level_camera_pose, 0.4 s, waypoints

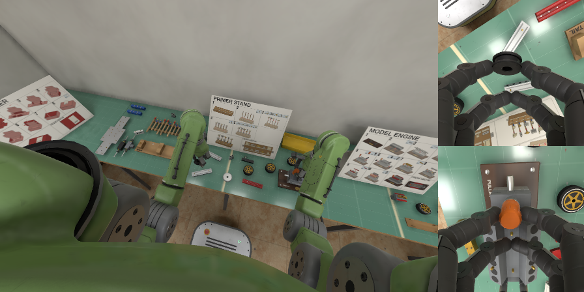R 393 720 292, -1 100 -1, 27 1 96, 17, tips 19 -16 147, 18 16 146, -18 7 143, -18 -7 143. L -88 657 337, -1 100 0, -70 -1 71, 26, tips 18 16 147, 18 -26 146, -18 -6 144, -18 7 144. Base. Camera 848, 0 85 52, 100 0 0
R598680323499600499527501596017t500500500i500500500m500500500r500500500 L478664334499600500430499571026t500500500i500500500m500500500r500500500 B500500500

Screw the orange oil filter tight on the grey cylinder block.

R597680321499600500584501554002t499510496i500487495m500497499r500503499 L478664334499600500430499571011t500490496i500515496m500506497r500494497
